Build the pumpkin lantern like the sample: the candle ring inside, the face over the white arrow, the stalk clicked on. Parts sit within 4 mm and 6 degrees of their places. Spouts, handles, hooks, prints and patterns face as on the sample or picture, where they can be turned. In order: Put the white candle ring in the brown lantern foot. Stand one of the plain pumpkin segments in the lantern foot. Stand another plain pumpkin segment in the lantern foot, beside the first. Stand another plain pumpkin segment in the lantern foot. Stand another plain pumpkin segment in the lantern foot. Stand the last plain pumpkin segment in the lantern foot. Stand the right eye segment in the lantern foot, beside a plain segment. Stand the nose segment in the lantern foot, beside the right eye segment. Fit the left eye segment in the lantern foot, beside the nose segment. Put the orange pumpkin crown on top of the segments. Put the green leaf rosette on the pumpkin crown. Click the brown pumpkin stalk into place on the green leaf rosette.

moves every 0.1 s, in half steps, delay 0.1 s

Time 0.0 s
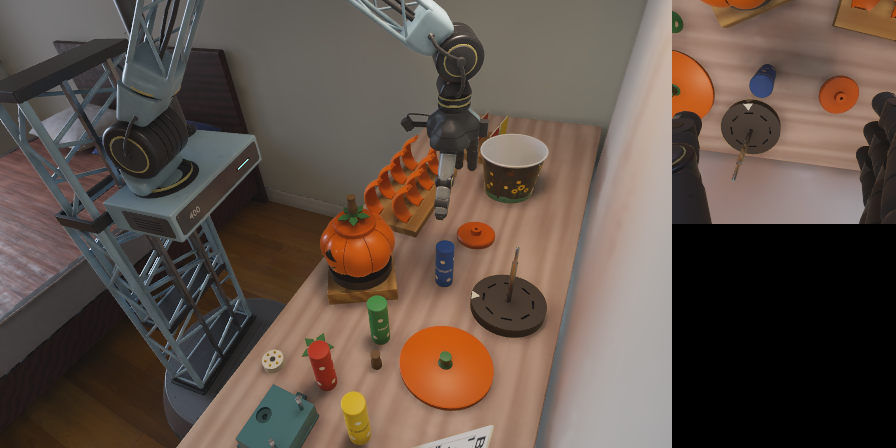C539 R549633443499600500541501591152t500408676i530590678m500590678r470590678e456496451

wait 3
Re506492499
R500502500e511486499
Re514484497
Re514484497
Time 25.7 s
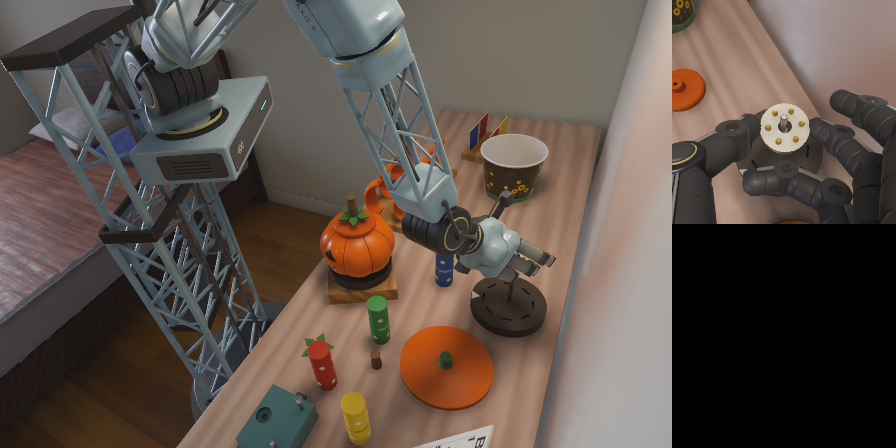C539 R573657407563569535549498413042t500467676i530551678m500532680r470478639e490500386

hold
hold
R501502504
R501504506
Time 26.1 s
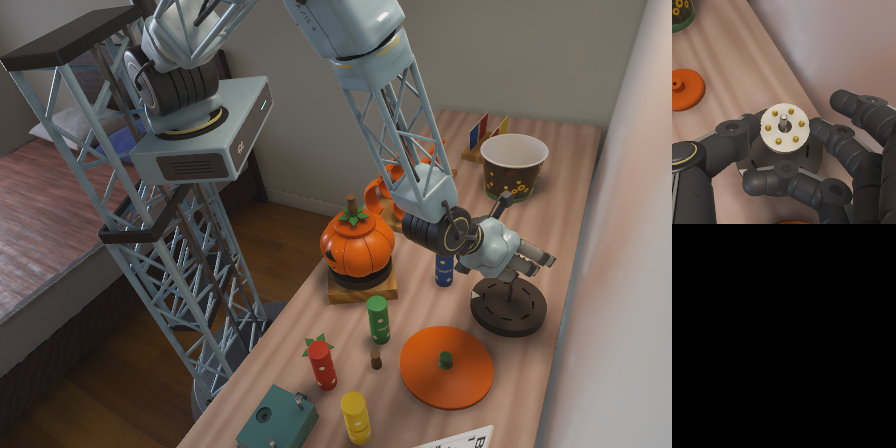C539 R574658407563569534549498413042t500467676i530551678m500532680r470478639e490500386

R501504504
R500504502
R500506500
R500508500
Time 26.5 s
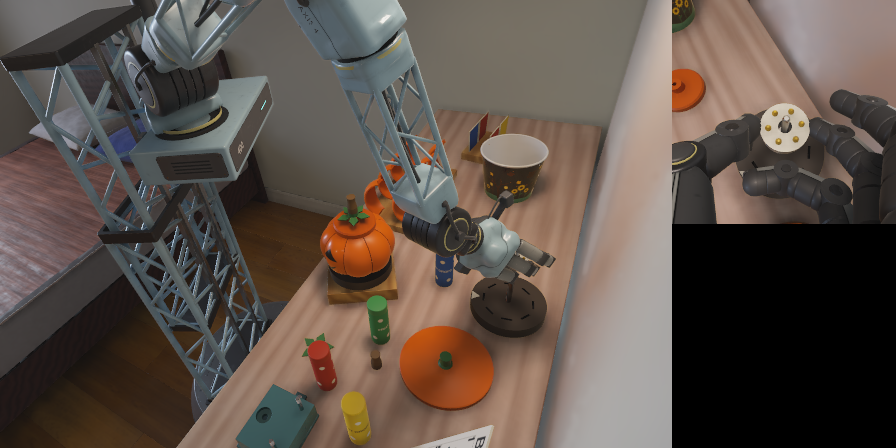C539 R574659407563569534549498413042t500467676i530551678m500532680r470478639e490501387

R500506500
hold
hold
R500526500
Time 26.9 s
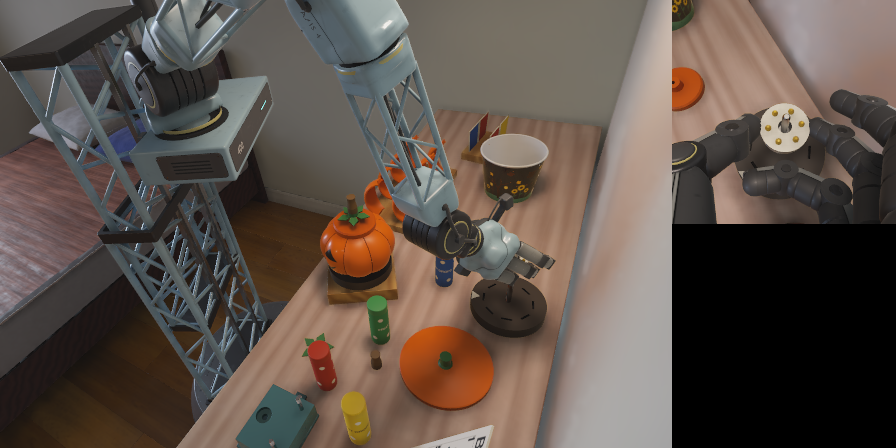C539 R574660407563569534549498413042t500467676i530551678m500532680r470478639e491502386

R500554500
R500568500500502502500
R500564498
R498562498
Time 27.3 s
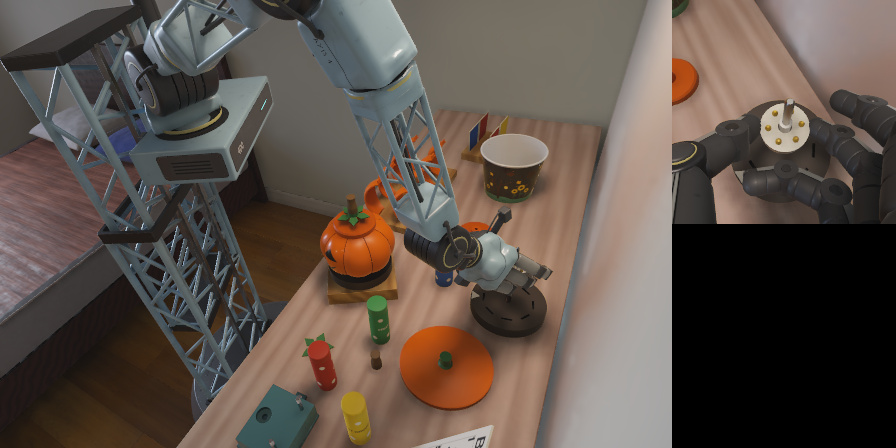C539 R574669407563570535549499413042t500467676i530551678m500532680r470478639e494510384

R498564498500500500500
R500562498
R500556500
R498542500
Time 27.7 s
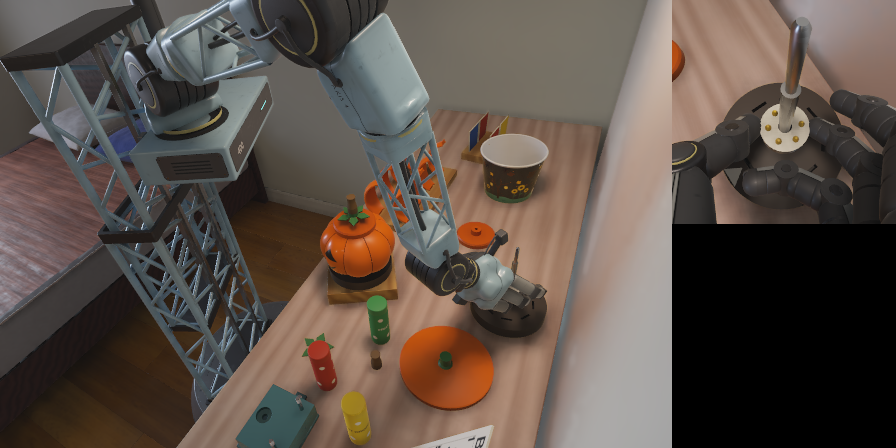C539 R574683407563570535549499413042t500467676i530551678m500532680r470478639e498522381

R498528500
R500516500
R500510500
hold
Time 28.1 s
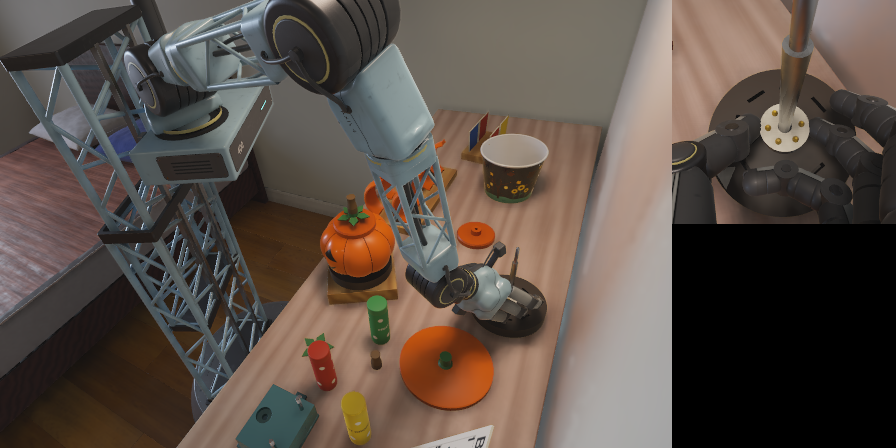C539 R573689407563570535549499413042t500467676i530551678m500532680r470478639e500529380

hold
Rt500487500m500510500
Rt500483500m500511500
Rt500482500m500511500
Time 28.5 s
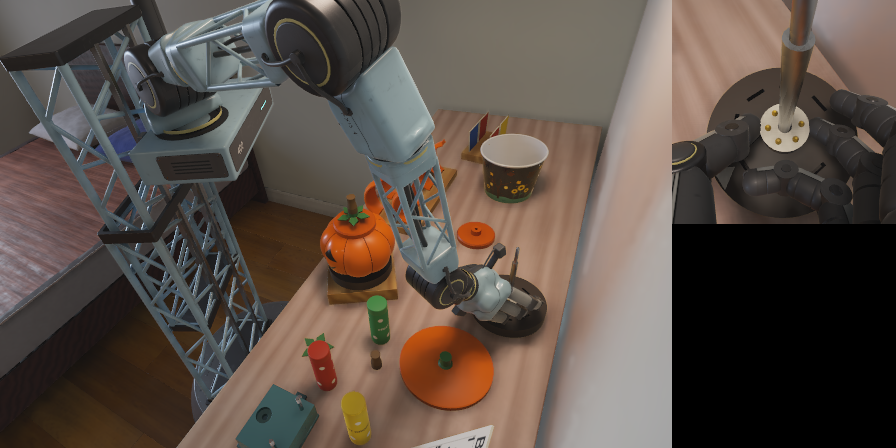C539 R574690407563570535549499413044t500465676i530551678m500533680r470478639e500529380

Rt500482499m500506500
Rt500490499m500501500
Rt500502500m500499499
Rt500508500
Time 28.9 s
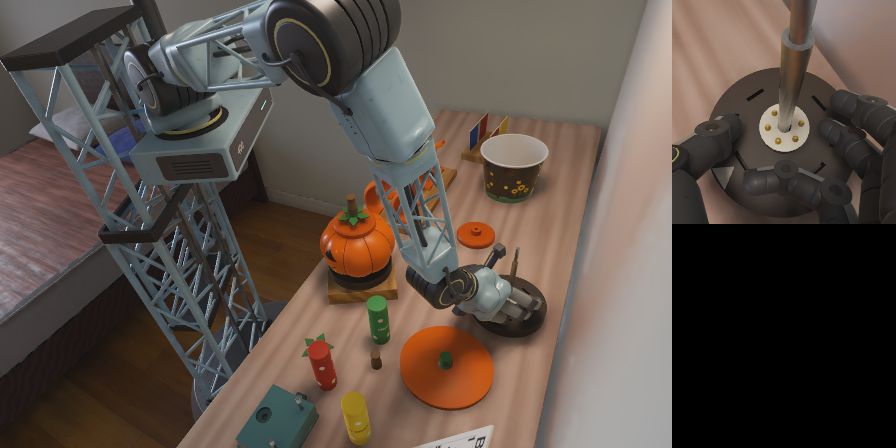C539 R574690407563570534549499413074t500446676i530551678m500543680r470478639e500529380

Rt500509500
Rt500506500m500500499
hold
Rt500502500m500501499
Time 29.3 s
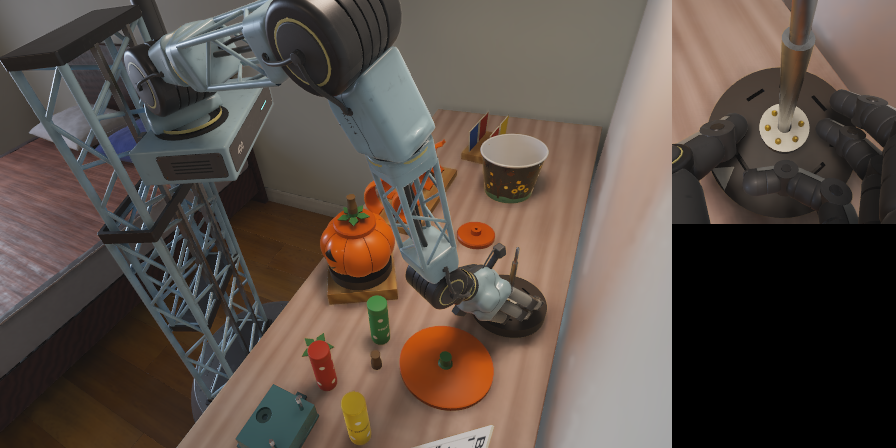C539 R574690407563570534549499413065t500454676i530551678m500542679r470478639e500529380

hold
R500498500
R500492500
R498480500
R498452500
R498424502
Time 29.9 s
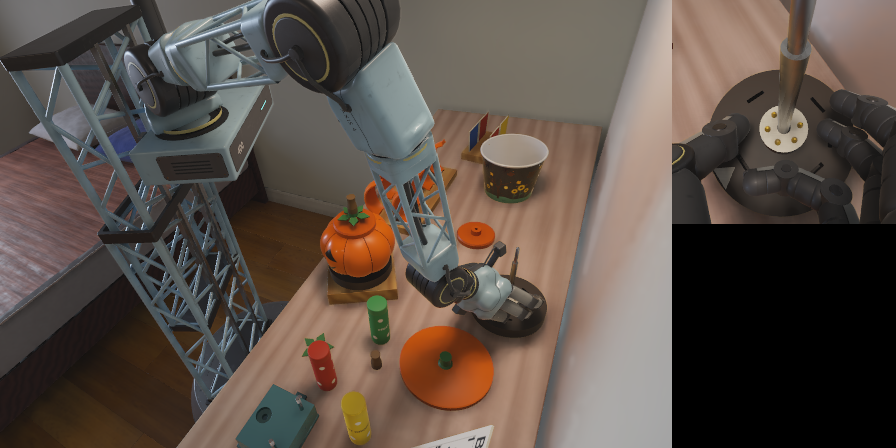C539 R574689407563570534549499413065t500455676i530551678m500543678r470478639e500527380

R500402500
R500394502
R500392500500498502500
R497392505498498502500
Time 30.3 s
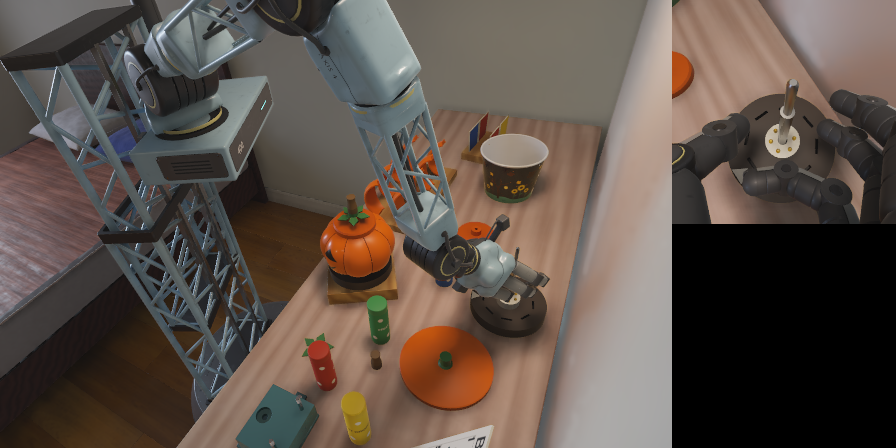C539 R574669407563570534549499413065t500455676i530551678m500543678r470478639e494510384

R491394525492492500500
R484398547484486500500e459398554
R479406568474480502500e464400570
R473416578470474503500e473400590
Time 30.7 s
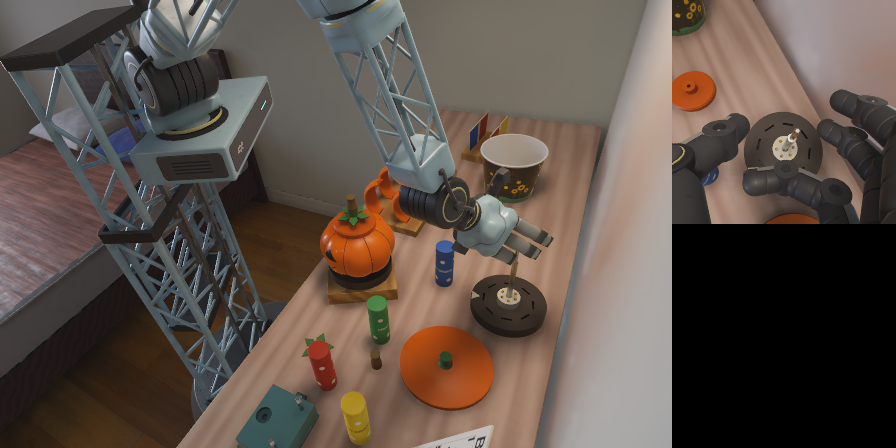C539 R572649411561572533552495415065t500455676i530551678m500543678r470478639e486489393

R471426589467472501500
R468440595466470504500
R467450598464468504500
R470464593466468506500
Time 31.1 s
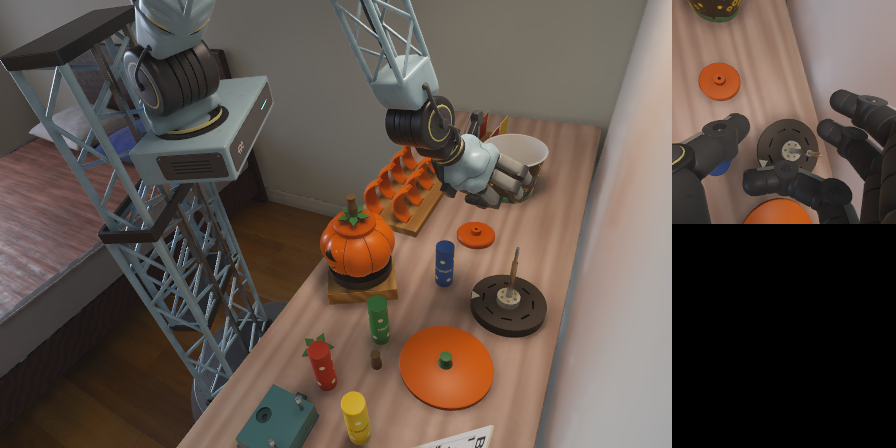C539 R565630430554580526568476431065t500455676i530551678m500543678r470478639e481469415

R474482584471470507500
R476496573475474506500
R477500569477476505500e502482573
R478498565479476505500e499486558
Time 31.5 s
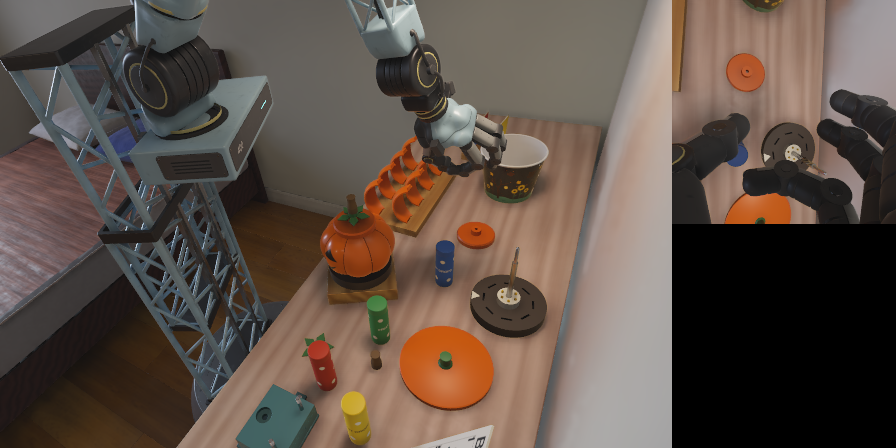C539 R559625447547587518582466454065t500455676i530551678m500543678r470478639e480459436

R478500558481478506500e499488551
R481500553483480506500
R484502555485480505500
R482500557483478506500
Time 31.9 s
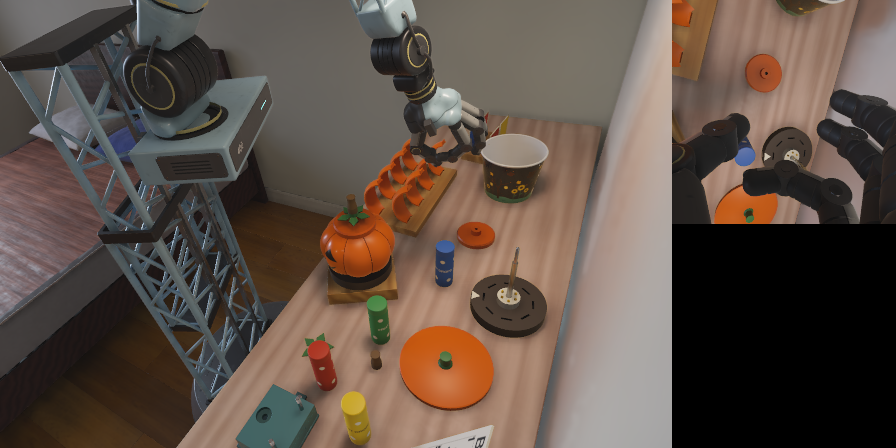C539 R555625460541591512589464473065t500455676i530551678m500543678r470478639e480456449

R477500561481476506500
R475500569479474509500
R476500575479472509500
R471500589476466512500
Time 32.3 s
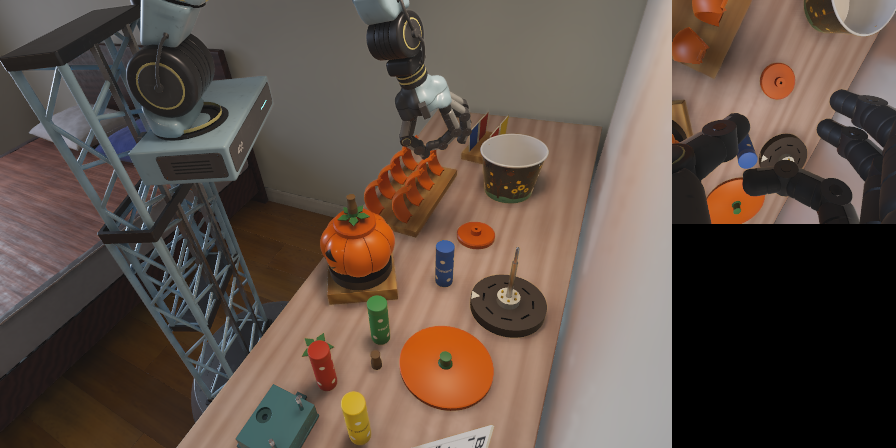C539 R550625473535594507594466494065t500455676i530551678m500543678r470478639e479454464

R463500609471458515500
R458498624467452518500
R457498629470448521500
R459500626472448523500
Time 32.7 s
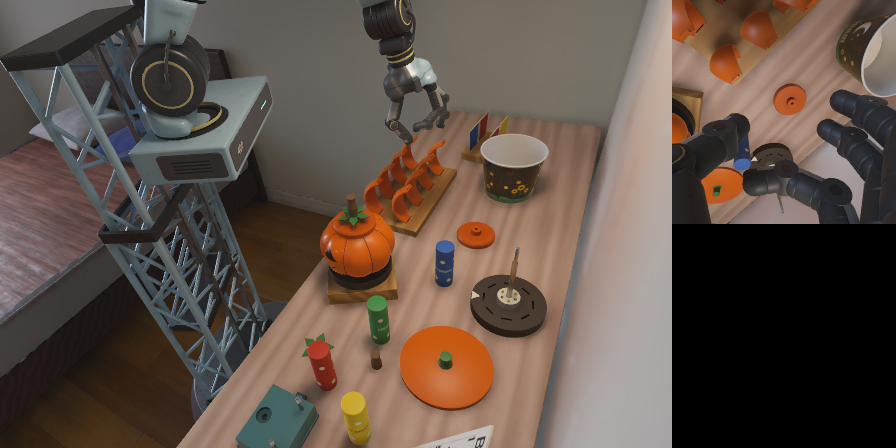C539 R543625495524597496593478528065t500455676i530551678m500543678r470478639e478454478

R458502624473448525500
R457502629475448526500
R457500629478450530500
R461500618482452529500
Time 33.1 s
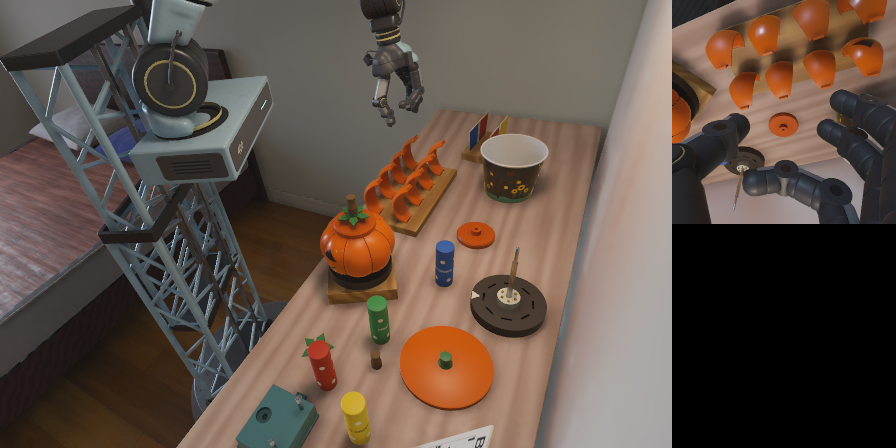C539 R533625522511598483577503564065t500455676i530551678m500543678r470478639e484460486

R466500604485456526500
R474502578490468521500
R485502542494484512500
R493500516497494505500
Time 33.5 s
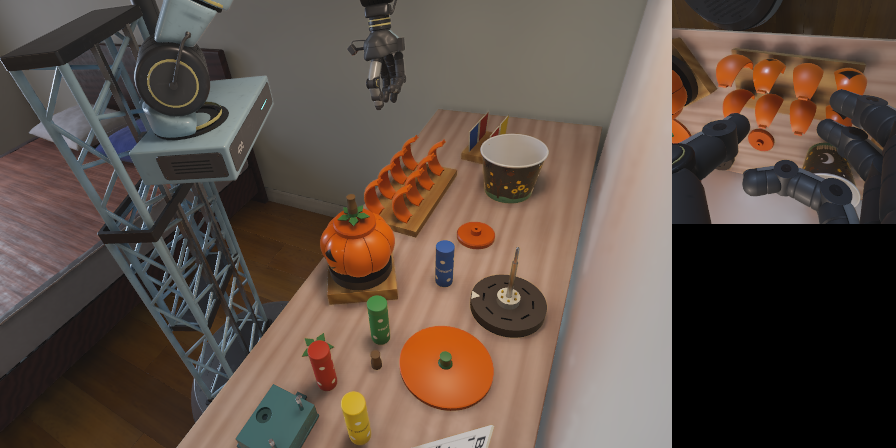C539 R526625544500596473551524583065t500455676i530551678m500543678r470478639e493469496

hold
hold
hold
hold
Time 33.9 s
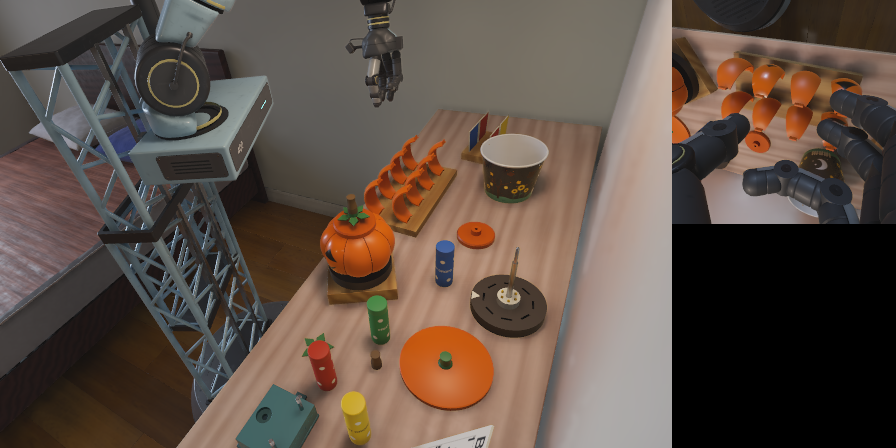C539 R525625546498596471548526584065t500455676i530551678m500543678r470478639e494470497

Rt500504500m500496500r500503506
Rt500513502m500492501r500508509
Rm500492501r500508509
Rt500513501m500492501r500509509
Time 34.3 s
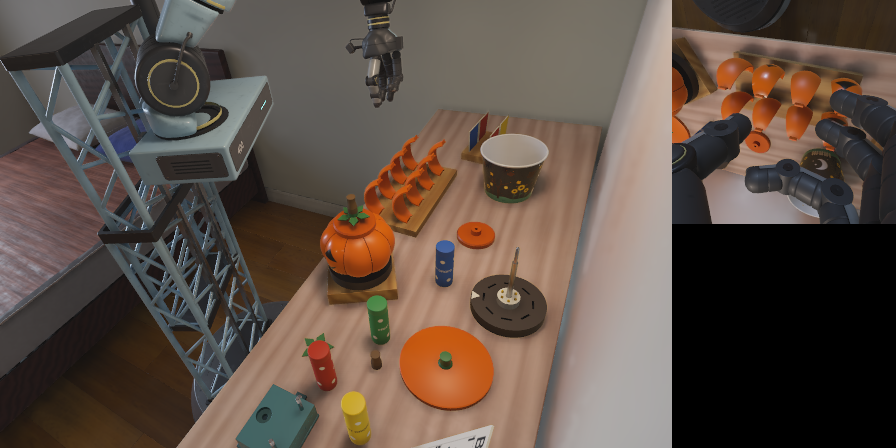C539 R525625546498596471548526584058t500458676i530551678m500540678r470480643e494470497

Rt500515500m500491500r500509509
Rt500516499m500490500r500509509
Rt500516498m500490499r500510508
Rt500514497r500510507
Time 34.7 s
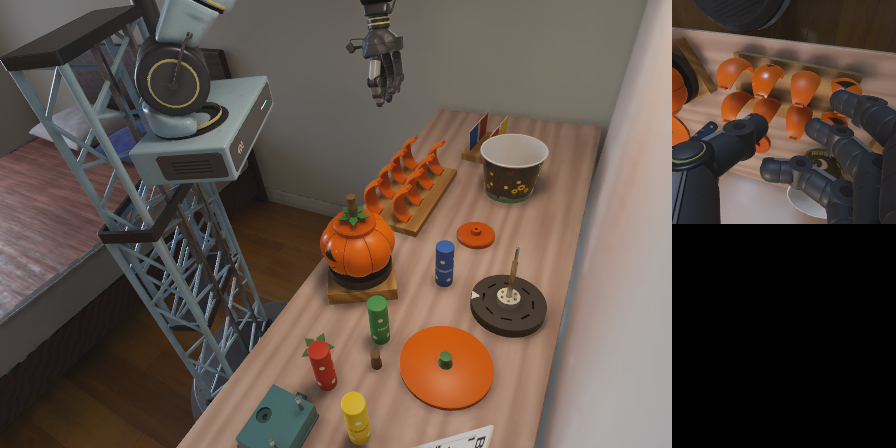C539 R525625546498596471548526584031t500475677i530551678m500529679r470491654e494470497

Rt500510498r500511507
Rr500511507
Rr500511507
Rr500512506
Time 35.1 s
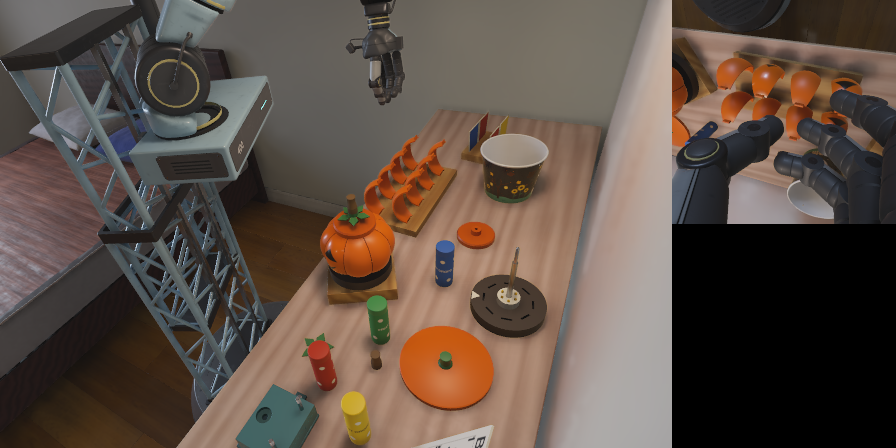C539 R525625546498596471548526584011t500488675i530551678m500523678r470504663e494470497

R500500498r500512506
R499504496501496504500r500513505
R500508490498490509500r500513505
R498518474496476517500r500513504
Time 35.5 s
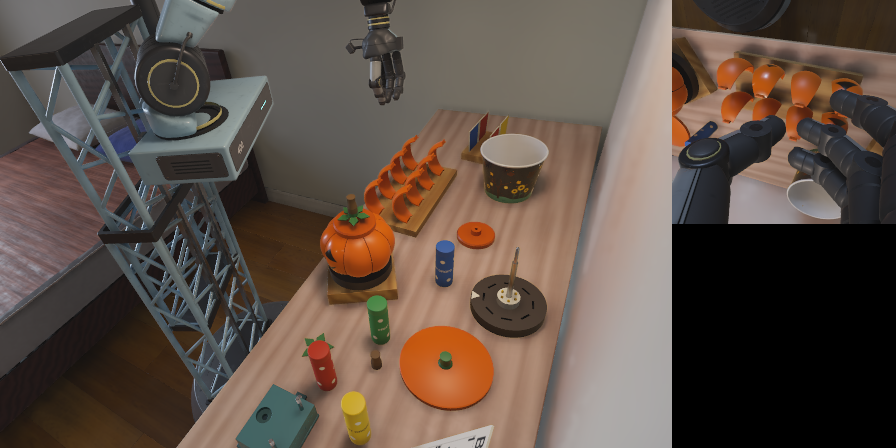C539 R525625546498596471547526584010t500489675i530551678m500523678r470518671e495471497

R495530458494462526500r500513504e549538472
R492540446492452537500r500514503
R493546440493448543500r500514502
R493548440496446546500r500514502
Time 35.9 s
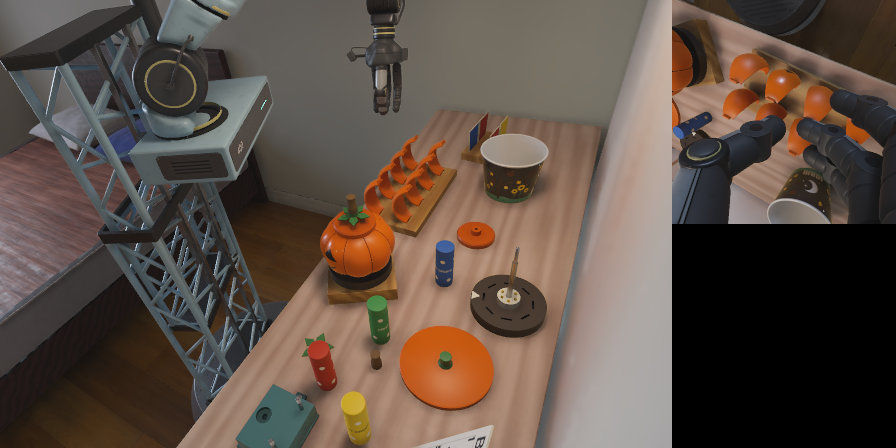C539 R523631538488593465519536591010t500489675i530551678m500523678r470534676e504478492

R493546440498446548500r500512502
R492546438500448547500r500508501
R490548439503450549500
R490548439505452550500r500502500
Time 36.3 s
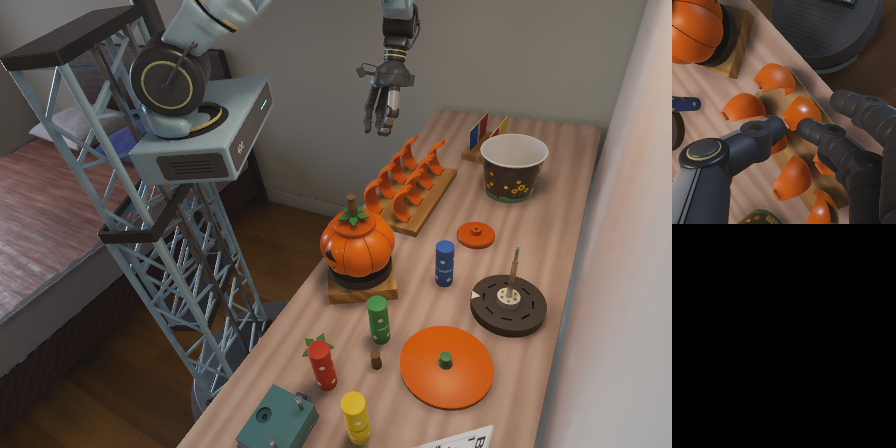C539 R521641525472586456469535588010t500489675i530551678m500523678r470549678e518492484

R490548439506452552500e554588457
R492546438508454554500e550590456
R493546440510456553500e544592457
R492542446511462549500e536584461
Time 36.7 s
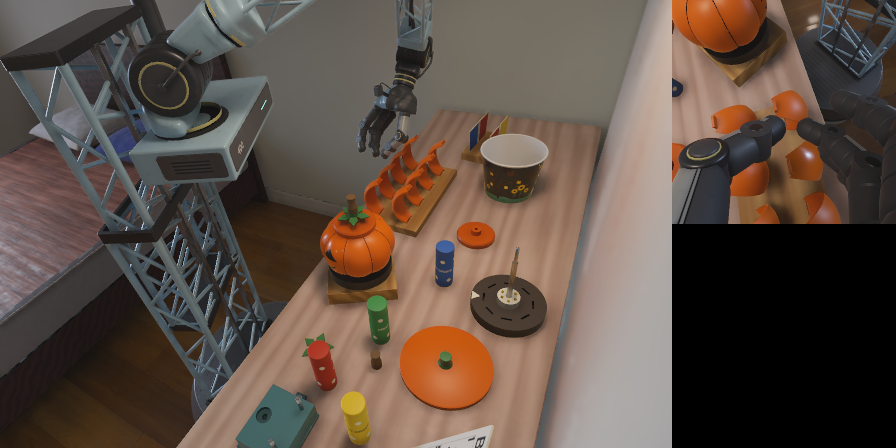C539 R519651511458574448431511572010t500489675i530551678m500523678r470550678e529511474

R492538455512470542500e528572469
R495524468509480529500
R496512482504490516500
hold
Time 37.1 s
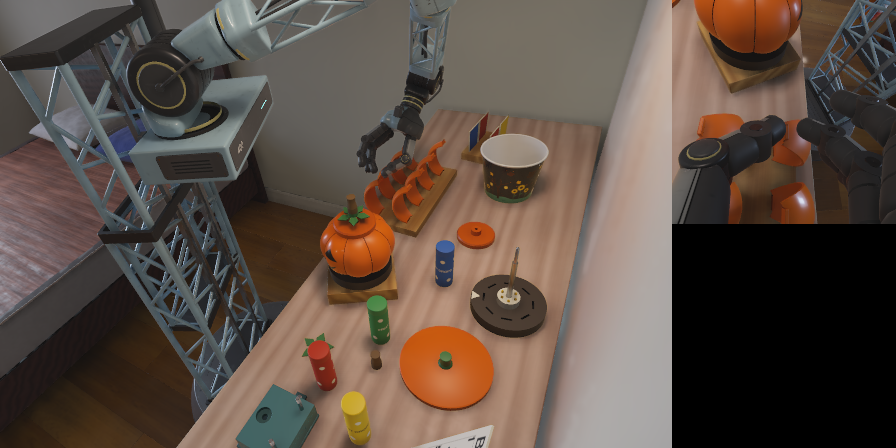C539 R517658501448564443418482554010t500489675i530551678m500523678r470550678e535525467

hold
R500500500
hold
hold
R497506503
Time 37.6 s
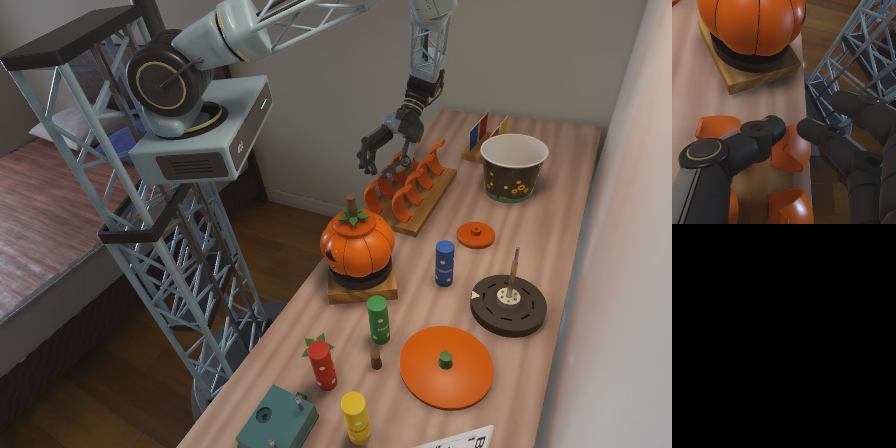C539 R517659501448563443418480553010t500489675i530551678m500523678r470550678e535527467

R495512505
R495516507500498500500
R497516505
R498516502
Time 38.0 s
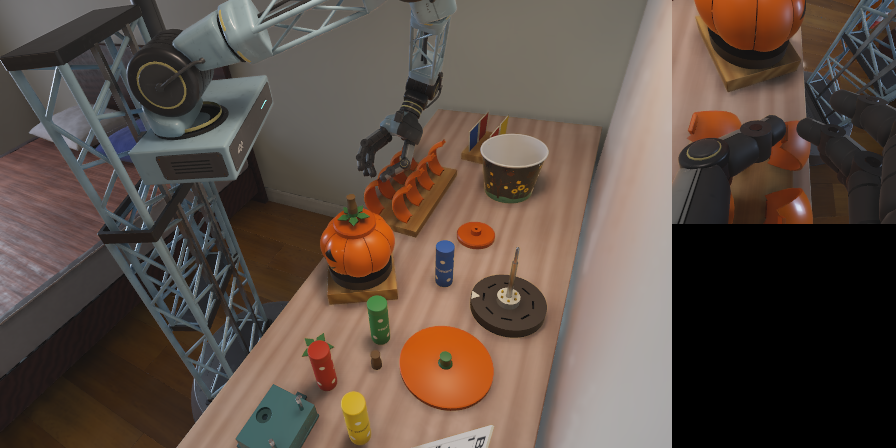C539 R516661502448563442417480553010t500489675i530551678m500523678r470550678e536528468

R500516500
R500512500
R500508500
hold
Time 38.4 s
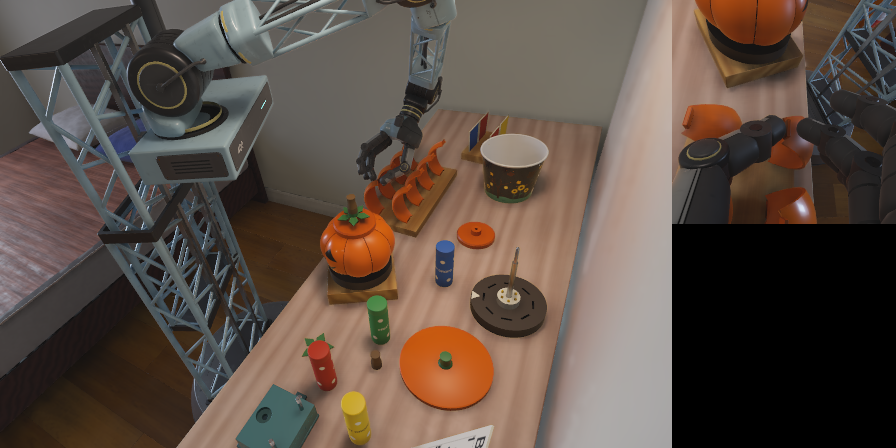C539 R516664502448563442417480553010t500489675i530551678m500523678r470550678e537531470

hold
hold
Rm500488497
hold
Rm500488497
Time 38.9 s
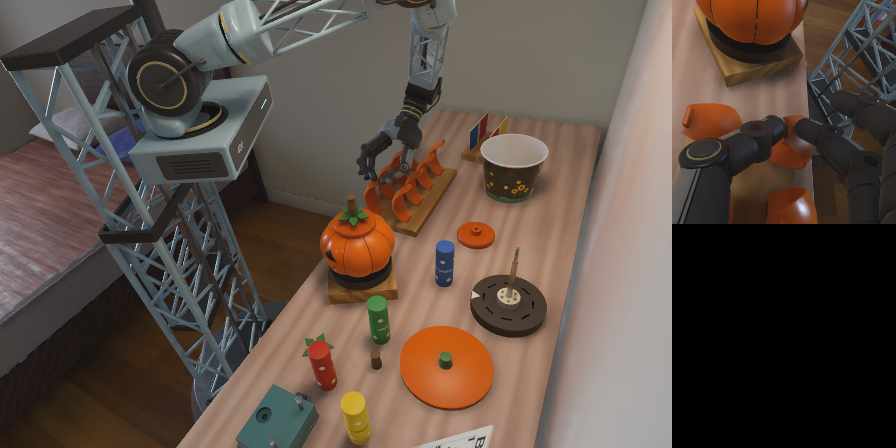C539 R516664502448563442417480552005t500489675i530551678m500518677r470550678e537531470

Rm500488496
Rm500487494
Rt500503499m500487494
Rt500505498m500487494
